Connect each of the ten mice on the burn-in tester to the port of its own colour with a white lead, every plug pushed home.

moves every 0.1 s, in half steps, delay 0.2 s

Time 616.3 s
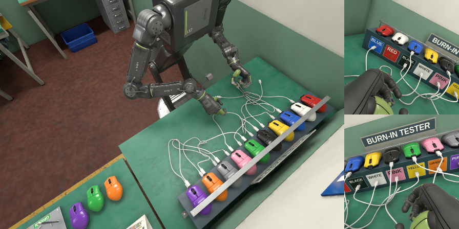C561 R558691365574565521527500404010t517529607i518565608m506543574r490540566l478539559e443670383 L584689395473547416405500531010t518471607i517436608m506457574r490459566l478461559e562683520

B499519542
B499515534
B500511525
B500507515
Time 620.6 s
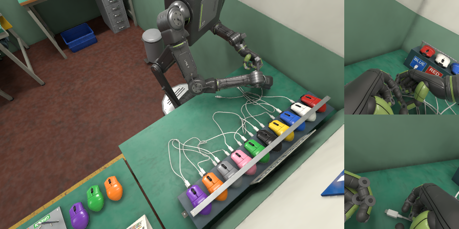C561 R623705416502587550600500497010t517529607i518565608m506543574r490540566l478539559e523673391 L609689425493547412400500508010t518471607i517436608m506457574r490459566l478461559e559683539

Re511514550
hold
hold
hold
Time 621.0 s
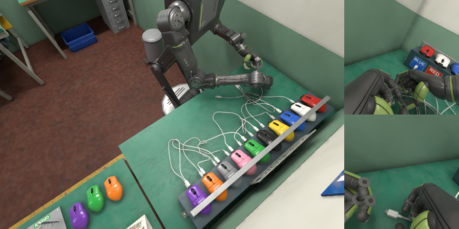C561 R623705416502586550600500497010t517529607i518565608m506543574r490540566l478539559e525678404 L609689425493547412400500508010t518471606i517436608m506457574r490459566l478461559e560684539

R507508507500498500500t500498500i500502500e505494494
R516518515500496500500e512488487
R518524519e512488484
R514524515500498500500e511490485
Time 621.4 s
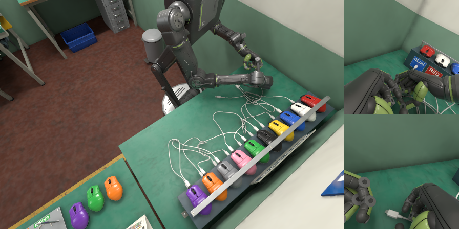C561 R623706416502587550600500497010t517529607i518565608m506543574r490540566l478539559e525678404 L609689425493547412400500508010t518471607i517436608m506457574r490459566l478461559e560683539

R506522508e505494494
R503518503e501498501
R499510501
hold
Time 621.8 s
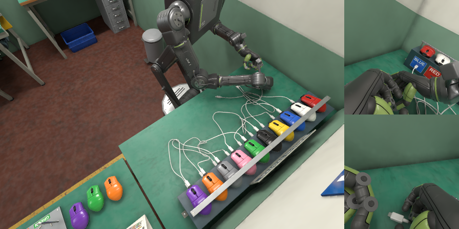C561 R627712420500587550600501499013t517527607i518567608m506543574r490540566l478539559e528675401 L609689425493547412400500508010t518471606i517436608m506457574r490459566l478461559e559683539

Rt500505500i500496500
hold
Ri500495500
Ri500496500
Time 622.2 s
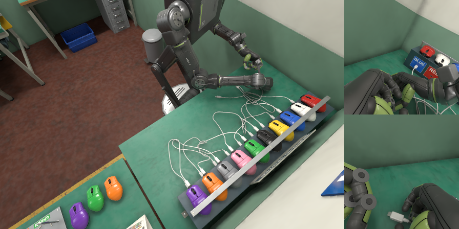C561 R628713420501587550600500499010t518529606i518565607m506543574r490540566l478539559e528675401 L609689425493547412400500508010t518471607i517436608m506457574r490459566l478461559e559683539

R496504502i500496501
Rt499502500i500496501
Rt499503500i500496500
Ri501495500
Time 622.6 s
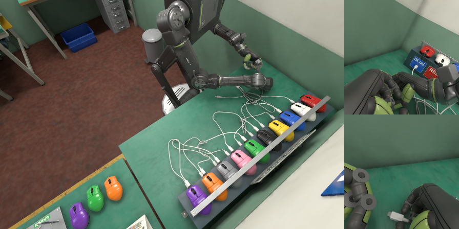C561 R628713420501587550600500499005t518532606i518561608m506543574r490540566l478539559e528675401 L609689425493547412400500508010t518471607i517436608m506457574r490459566l478461559e559683539

Ri501497500
Rt500503498i501496498r500500499l500500499
Rt501508495i501492495m501500497r500500497l501500498
Rt501512493i502488492l501501497
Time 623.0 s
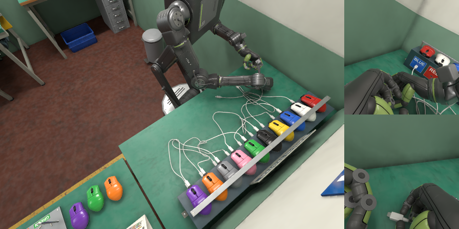C561 R628713420501587550600500499002t518534606i519559608m506543574r490540566l478539559e528675401 L609689425493547412400500508010t518471606i517436608m506457574r490459566l478461559e559683539

Ri502488493m500500497r500500497
Rt501513493i502487493m500500497r500500497l501501497
R494504500500500500500m500500497r500500497
Rt501513494m500500497r500500497l500500498
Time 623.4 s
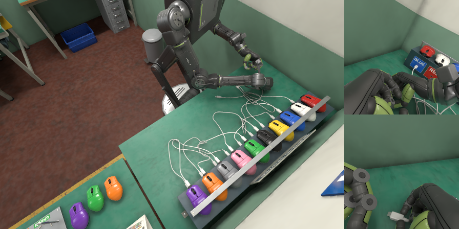C561 R628713420501587550600500499001t518534606i519558607m506543571r490540563l479540556e528675401 L609689425493547412400500508010t518471607i517436608m506457574r490459566l478461559e559683539

R496502499m500500497r500500497l500500498
Ri493489494m500500497l500500498
R497500497t502513493m500500497r500501497l500501498
R496488499
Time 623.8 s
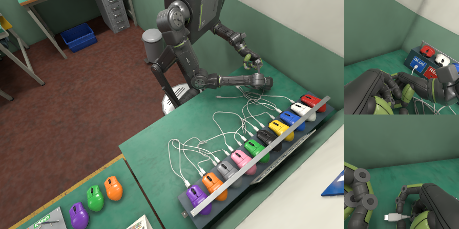C561 R628713420501587550600500499000t517535606i528557608m506543567r490540560l479540554e528675401 L609689425493547412400500508010t518471607i517436608m506457574r490459566l478461559e559683539

R493472496i497487492m500501498l500501499
R482452487t502510495i498489493r500501499l500501499e487492461
R467444473t501506497i498493495l500501499e471484431
R445450453i500492495m500501499r500501499e451486429
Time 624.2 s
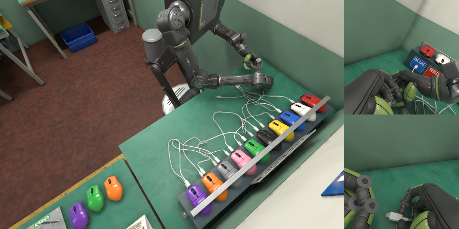C561 R627709419501587550600500499001t516535606i520558609m506544564r490541557l478541552e527675401 L609689425493547412400500508010t518471606i517436608m506457574r490459566l478461559e559683539

R429458442t501508496i499491494r499501499
R423464436t501510495i501489493
R427466440t501511494i502488492r499502499
R441472452t502513493i503486491
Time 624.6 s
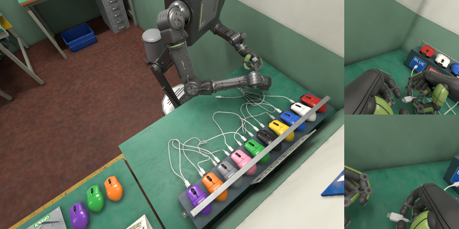C561 R614699409501587550600500499002t517534606i518558608m506545563r490542556l478542551e517673387 L609689425493547412400500508010t518471606i517436608m506457574r490459566l478461559e560683539

R459480468t502514493
R479488484t502513493
Rt501509496i502490494
Rt500505498i501493496
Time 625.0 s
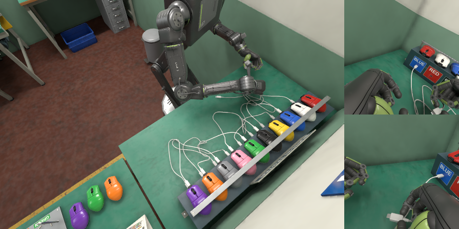C561 R603694399501587550600499499002t516535606i519558609m506545563r489543556l478542551e506672380 L609689425493547412400500508010t518471606i517436608m506457574r490459566l478461559e559683539

hold
hold
B500500501
B497502507
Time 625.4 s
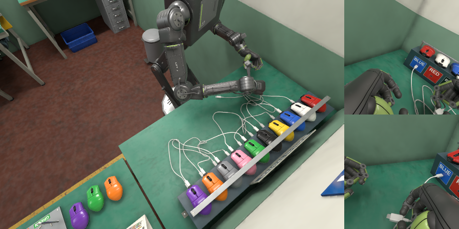C561 R603694399501587550600500499002t515534606i519558609m506545563r489543556l478542551e505672380 L609689425493547412400500508010t518471607i517436608m506457574r490459566l478461559e559683539

B491504522
B484506539
B478508553
B475509559
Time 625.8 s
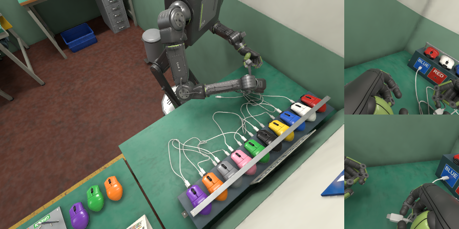C561 R605694405498586550600500503002t515534606i519558609m506545563r489543556l478542551e507672381 L610689431497547412400500504010t518471607i517436608m506457574r490459566l478461559e557683542

B476509558
B480508549
B486506535
B493502517
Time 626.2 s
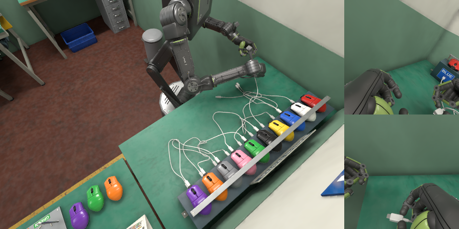C561 R609693431490587549598500521002t515534606i519558609m506545563r489543556l478542551e518672389 L610689458512547412401500487010t518471606i517436608m506457574r490459566l478461559e539683556

hold
hold
hold
hold
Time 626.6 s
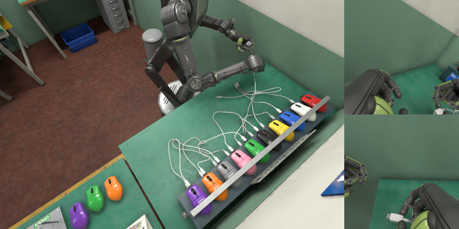C561 R610694437488587548597500525002t515534606i519558609m506545563r489543556l478542551e521672393 L609689464516547413402500482010t518471607i517436608m506457574r490459566l478461559e532683561

hold
hold
hold
hold
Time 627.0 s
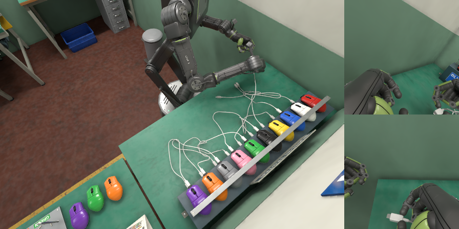C561 R610694437488587549597500525002t515534606i519558609m506545563r489543556l478542551e521672393 L610689464516547413402500482010t518471607i517436608m506457574r490459566l478461559e532683561

hold
hold
R494496486500516500500
R491494468500532500500
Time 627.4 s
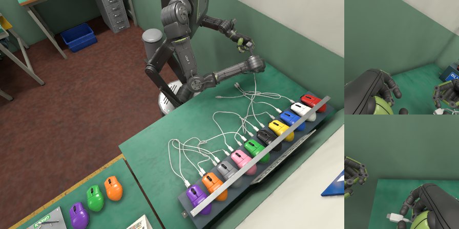C561 R610694437488587549597500525002t515534606i519558609m506545563r489543556l478542551e521672393 L610689463516547413402500482010t518471606i517436608m506457574r490459566l478461559e532683561

R486492453500548500500
R483490441500560500500
R482490436500564500500t500506497i501492495
R484490437500566500500t501508496i502491494
